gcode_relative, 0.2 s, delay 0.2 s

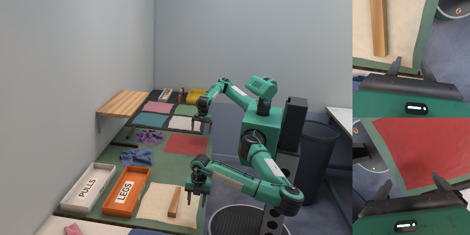R 436 -119 906, 0 1 -100, 100 0 0, 110. L 256 588 885, 1 1 -100, -98 -19 -1, 53. Base. Camera 11 1611 1754, 31 -87 -39, -94 -35 5

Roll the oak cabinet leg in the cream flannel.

T1 G91 G1 X-0.3 Y-0.2 Z0.1
T2 G91 G1 X6.9 Y-14.2 Z-0.1 A0.0 B0.1 C-0.4 S53.2
M100 (base) -3.0 12.5 0.3
